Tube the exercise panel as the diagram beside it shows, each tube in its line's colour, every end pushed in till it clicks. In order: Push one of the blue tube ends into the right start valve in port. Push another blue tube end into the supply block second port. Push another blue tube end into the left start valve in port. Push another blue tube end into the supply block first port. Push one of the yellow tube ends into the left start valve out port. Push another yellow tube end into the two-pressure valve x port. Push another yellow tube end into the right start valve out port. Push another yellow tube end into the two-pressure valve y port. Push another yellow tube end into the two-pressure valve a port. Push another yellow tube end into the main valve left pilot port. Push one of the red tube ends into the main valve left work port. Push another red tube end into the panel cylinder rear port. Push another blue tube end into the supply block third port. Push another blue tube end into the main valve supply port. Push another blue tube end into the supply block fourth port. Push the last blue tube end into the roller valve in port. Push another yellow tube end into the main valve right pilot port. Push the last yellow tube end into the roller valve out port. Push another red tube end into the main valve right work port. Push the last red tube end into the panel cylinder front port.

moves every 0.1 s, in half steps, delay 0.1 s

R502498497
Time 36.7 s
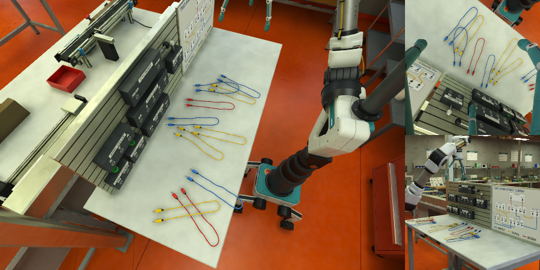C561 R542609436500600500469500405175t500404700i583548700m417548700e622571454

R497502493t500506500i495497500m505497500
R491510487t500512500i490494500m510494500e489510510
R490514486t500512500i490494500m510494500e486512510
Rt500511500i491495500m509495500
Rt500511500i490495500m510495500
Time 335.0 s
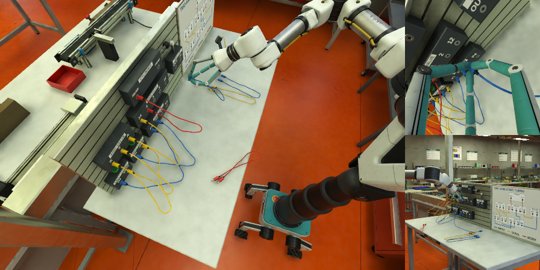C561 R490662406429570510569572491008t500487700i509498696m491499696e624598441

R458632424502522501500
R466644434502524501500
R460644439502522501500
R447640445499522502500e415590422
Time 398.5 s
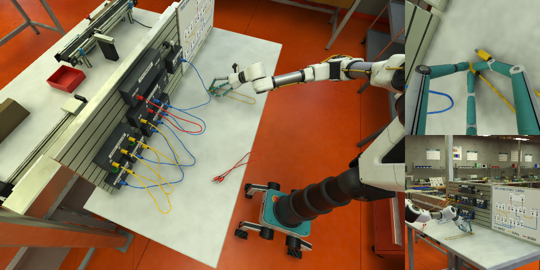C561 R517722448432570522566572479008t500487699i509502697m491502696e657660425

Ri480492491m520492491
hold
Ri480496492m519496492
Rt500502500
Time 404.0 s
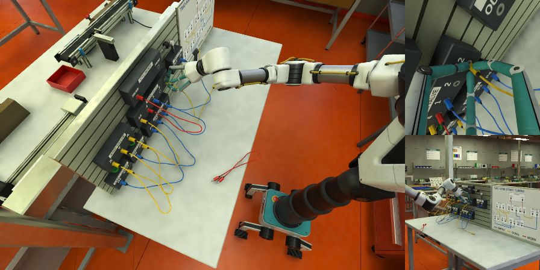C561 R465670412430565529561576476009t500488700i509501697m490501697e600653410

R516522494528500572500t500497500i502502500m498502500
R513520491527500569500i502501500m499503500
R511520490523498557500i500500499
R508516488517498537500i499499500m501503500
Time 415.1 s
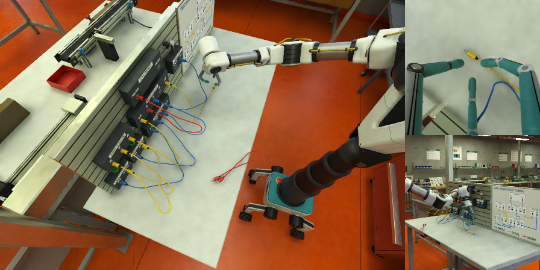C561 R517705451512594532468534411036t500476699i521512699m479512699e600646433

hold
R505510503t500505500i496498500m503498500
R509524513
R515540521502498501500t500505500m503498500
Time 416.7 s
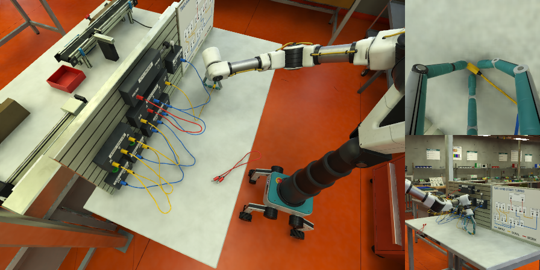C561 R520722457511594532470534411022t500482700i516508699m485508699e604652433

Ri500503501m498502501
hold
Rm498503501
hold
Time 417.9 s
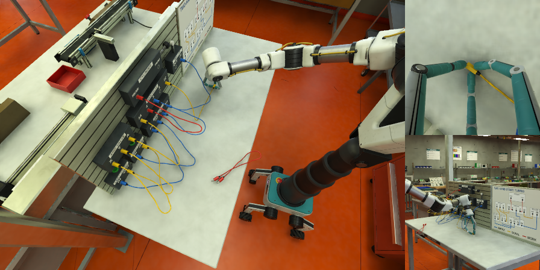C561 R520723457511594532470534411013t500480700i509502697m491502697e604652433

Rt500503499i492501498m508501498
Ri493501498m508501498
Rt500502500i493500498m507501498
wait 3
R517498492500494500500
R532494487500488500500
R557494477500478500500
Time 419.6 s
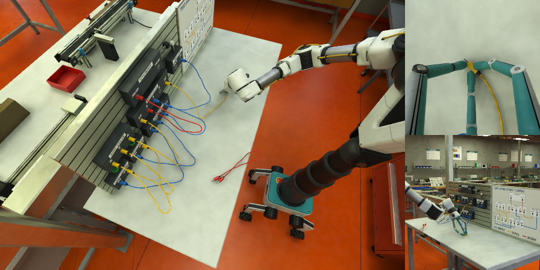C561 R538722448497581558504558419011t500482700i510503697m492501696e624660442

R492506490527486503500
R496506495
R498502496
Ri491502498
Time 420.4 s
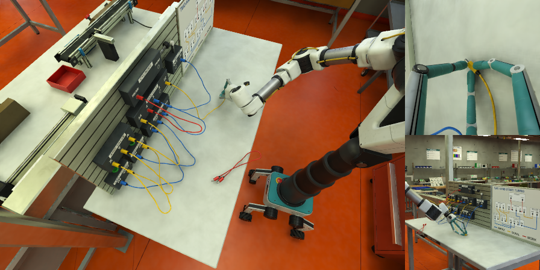C561 R536722447490569571510572431011t500483700i510502697m493501696e623662440

hold
Ri480494492
Rt500504499m520496491
Rt500506499
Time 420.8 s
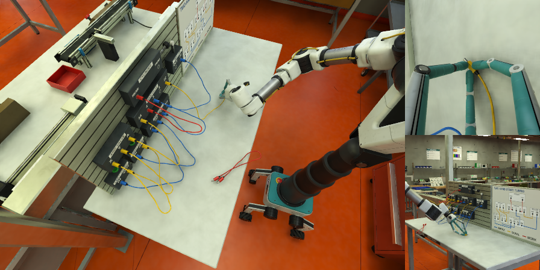C561 R536723447490569571510572431009t500485700i510500696m492498696e623662440

Rt500508498
Rt500509498
hold
hold
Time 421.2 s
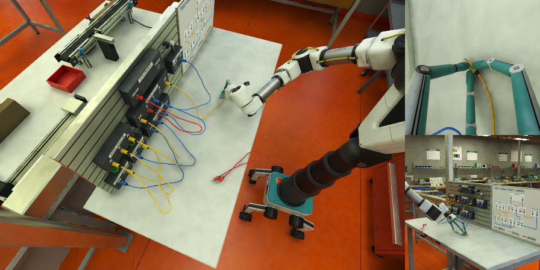C561 R536723447490569571510572431007t500488700i510500697m492499696e623662440

R502482494
R501464491500498500500
R491434487500492500500
R482412484500482500500
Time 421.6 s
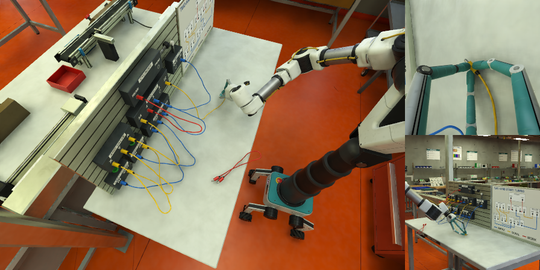C561 R536721447489570571510572431006t500489699i510501697m492500696e623662440

R468396475500466500500
R460390465502452501500e497448546
R459396457502442501500
R458406454502438501500
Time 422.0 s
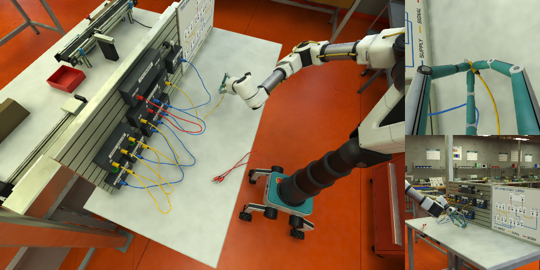C561 R531705443478570568521572434006t500489699i510501697m492500696e622656445

R461414454500438500500
R460416455500436500500
R460418455500436500500
R453418458500436500500
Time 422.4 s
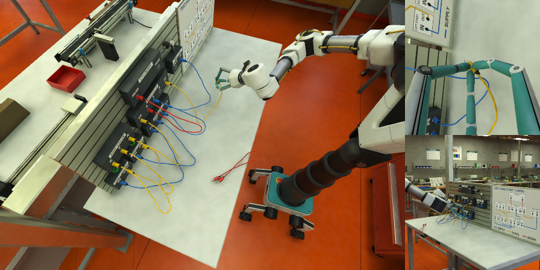C561 R522690435455569556543572446006t500489699i510501697m492500696e624647453

R432420469500440500500
R406424483500444500500
R379438504500456500500
R365452523499468502500
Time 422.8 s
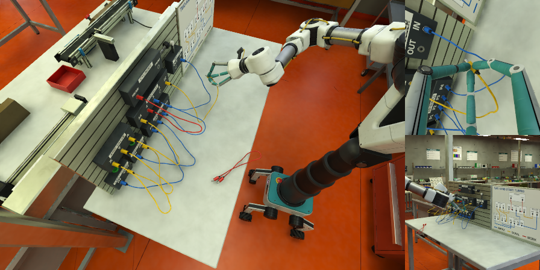C561 R510677429438569537560572465006t500489699i510500697m492500696e624638459

R372470530499480502500
R392482528
R421490523
R447494516
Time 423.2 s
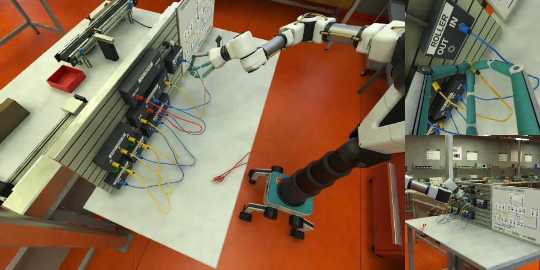C561 R488671433434570527565572474006t500489699i510500697m493501696e616632456

R473496509
hold
R498496499
hold
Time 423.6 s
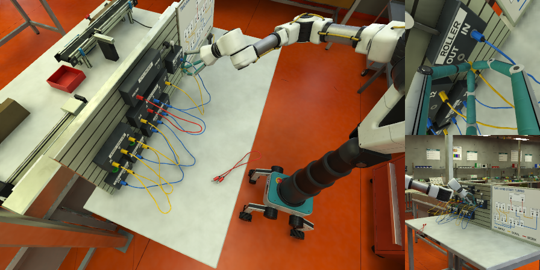C561 R481671436433569527564572474006t500490699i510500697m493501696e612631454

hold
hold
R493496500498494492500
R483496504495490485500
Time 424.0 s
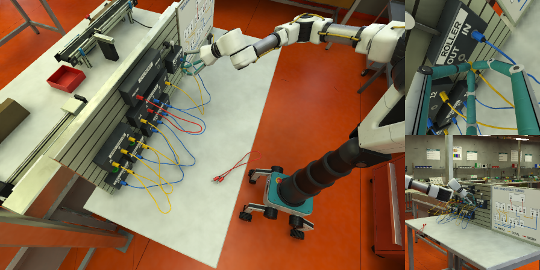C561 R481671436433569527564572474006t500490699i510500697m493501696e612631454

R478492505494492487500
R481496504
R483494504498498496500
R486494503
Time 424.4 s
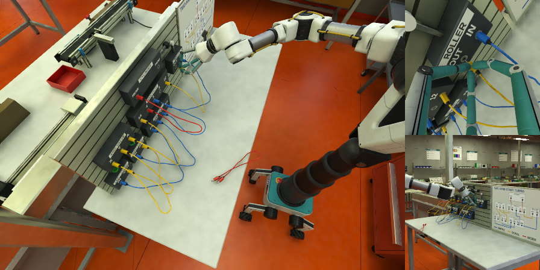C561 R478671436437574522570567475005t500490699i510500697m493501696e609628453

R486494503
R486496503t500493501
R489496502t500489501
Rt500487501
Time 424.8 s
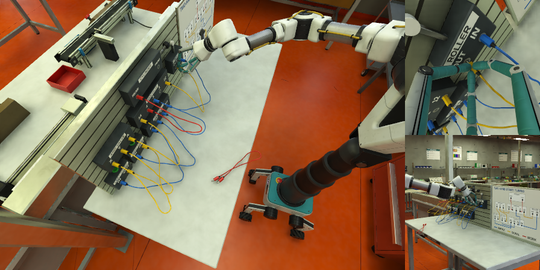C561 R476670437438575521571566475006t500490699i509501697m492501696e607627452

Rt500498500
Rt500505500
Rt500511500i481494492
Rt500504500
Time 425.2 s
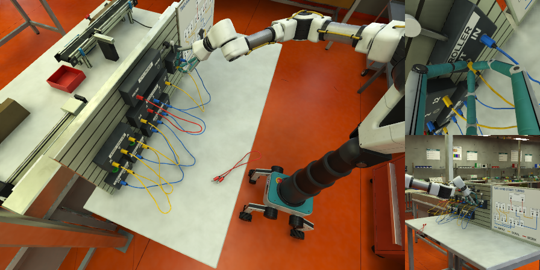C561 R476670437438575521571566475010t500483700i509501696m492501696e606627451

R498496499502500504500t500498500i490497496m510497496
R501498498504500509500t500495500i500499500m500499500
R506504499509502523500t500495500i501500500m499500500
R509512496515504543500i501500500m499501500
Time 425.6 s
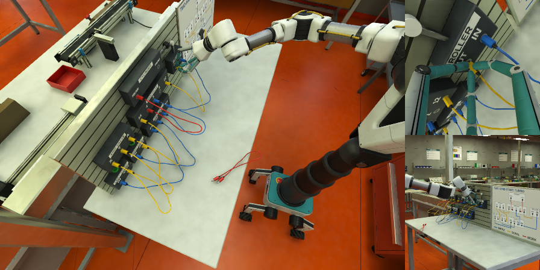C561 R475670437437574522570567476010t500485700i510501697m492502696e607628452

R515518495522506559500
R516520494526504571500m500501500
R517522492527504574500
R515524491525502568500
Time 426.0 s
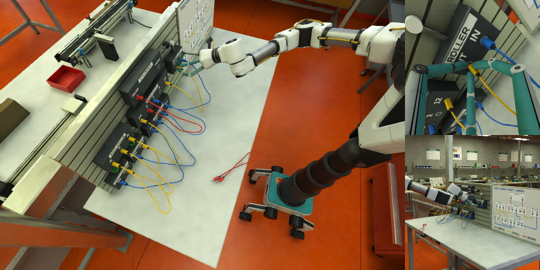C561 R475671438420551531547586482013t500482700i511501697m490501696e616639453

R513522491520502558500m502502500
R510516492514500537500
Rm503503500
Rm504504500
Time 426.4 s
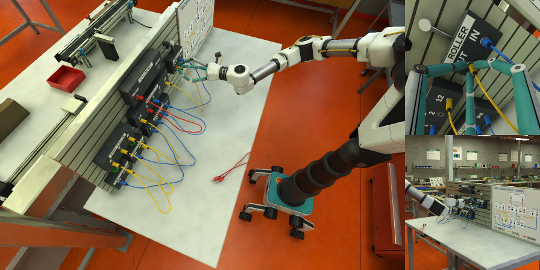C561 R476672438409517537516599493015t500482700i512500697m489500697e624654449

Ri498502500
hold
Rt500501500i501508503m500509503
Rt500505500i502508503m498507503
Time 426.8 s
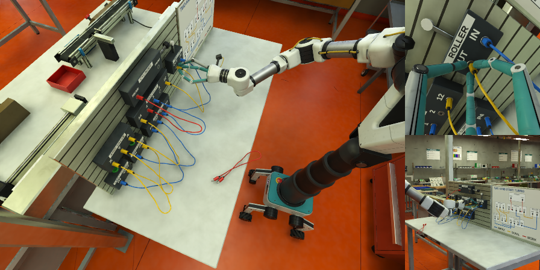C561 R477672437408514537513599495015t500482700i512501697m489501697e625655448

R501502498t500505500i502506502
R501498498502500501500t500505500m498500500
Rt500502499i496497499m503497499
R499498497t500509496i487492495m513492495
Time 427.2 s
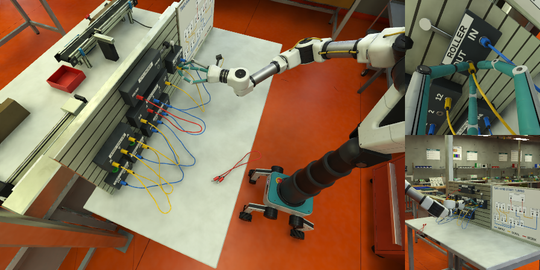C561 R477673438408514537513599495017t500487700i514509700m487508700e625655448

R497498498t500517493i476486490m524486490
R493496500t500525490i471483485m531482484
R488494504
R481494507t500523490
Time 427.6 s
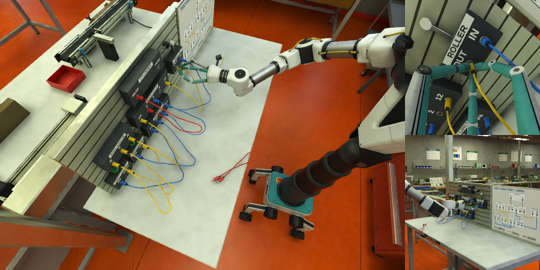C561 R476673438408513537513599495007t500490698i508505698m492505698e625655448

R475494510
R470496510t500521491i472483485m529481484
R469496511
R473498509
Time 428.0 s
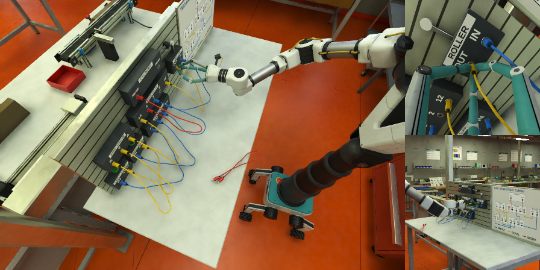C561 R475672438408514536513599495006t500492697i508506698m493507698e623655447

hold
R487498506
R499500502
R504500500
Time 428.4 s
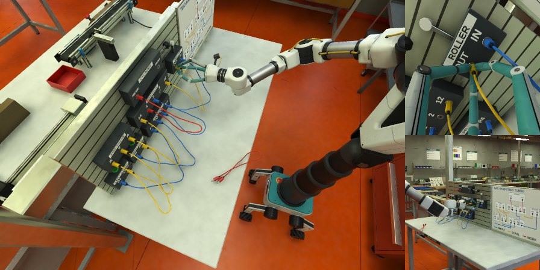C561 R474672438408514536513599495006t500492696i509505697m493507697e622655446

R508500498
R508500498i472484486m528482485
R507500497
hold
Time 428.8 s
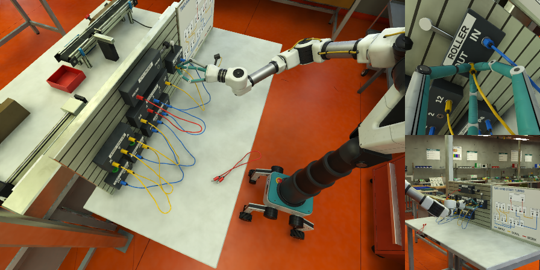C561 R475672438408513537513599495006t500491697i509504697m493506698e623655447

hold
Rt500515495i481490492m519488492
Rt500503499i495498498m505497498
Rt500499500i501500500m499500500
Rt500499500i501501500m499501500
Rt500499500i502501500m499501500
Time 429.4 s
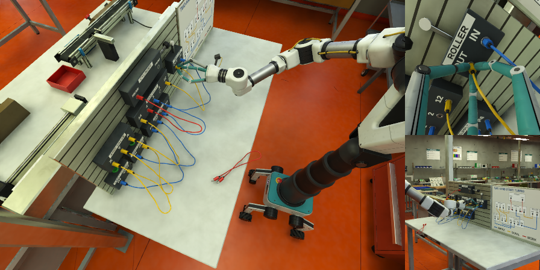C561 R475672438408513537513599495010t500488698i510505698m491506699e624655447

Rt500499499m499501499
Rt500493500i507504500m493504500
Rt500488501i509506501m490505501
Rm491504501
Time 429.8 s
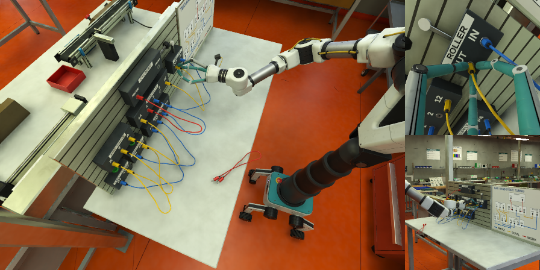C561 R475673438408514537513599495021t500483698i514508698m486509698e624655447

Rt500496501i504503501
R503494495i502501501
R513488491m499500500
R527480487i501501500
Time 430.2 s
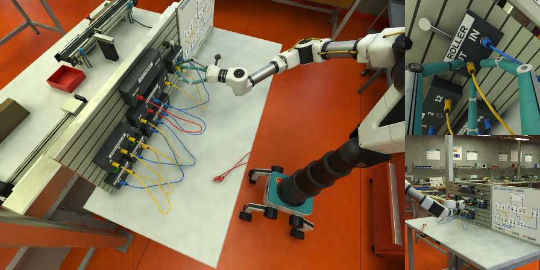C561 R475672438408514537513599495035t500476699i520512700m480512699e624655447

R550472477
R569470463501496498500
R586482436502490494500
R593502410503482488500e552490533
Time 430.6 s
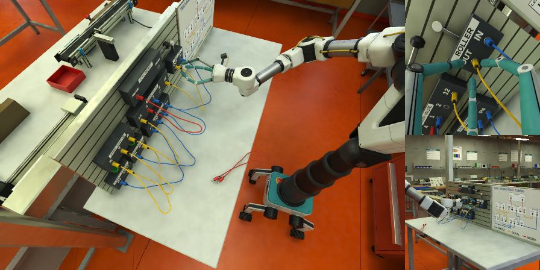C561 R484669434408514536513599496036t500476699i521512699m479512699e628655450

R590520389504474483500
R579530380503468481500
R569536373504464479500
R559538369505460477500
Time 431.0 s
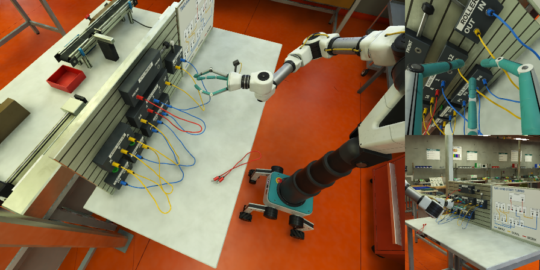C561 R498673415405523522523597500036t500476699i521512699m479512699e636653455

R556538367505460477500
R554538366504460474500
R554538366504460474500
R554538366504460474500
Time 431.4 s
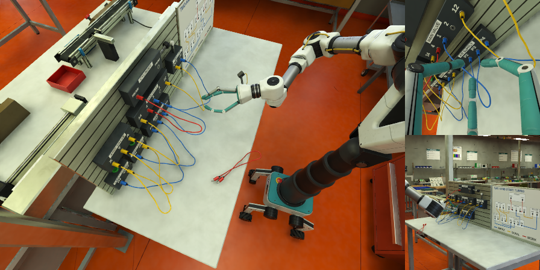C561 R507680391407536501535593509036t500476699i521512699m479512699e637653455

R554538366503460476500
R554538366503458476500
R551540367504458474500
R551540367504460474500
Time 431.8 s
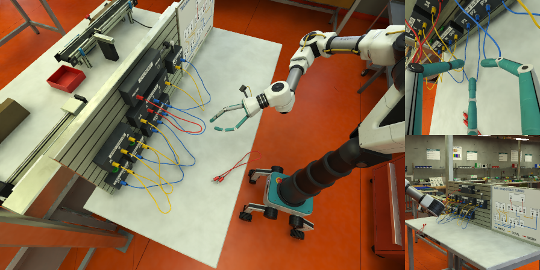C561 R516688367415548480545587521036t500476699i521512699m479512699e632652454

R551540367504460474500
R551544367504460474500
R548552372505460477500
R545562381504464479500
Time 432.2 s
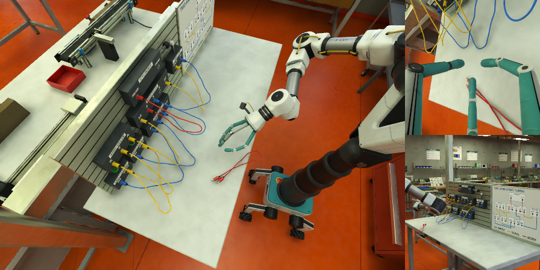C561 R525696344429560464550580534036t500476699i521512699m479512699e622650450

R538570403505470482500
R532566423502478485500
R523556448502484489500
R516540463502490494500
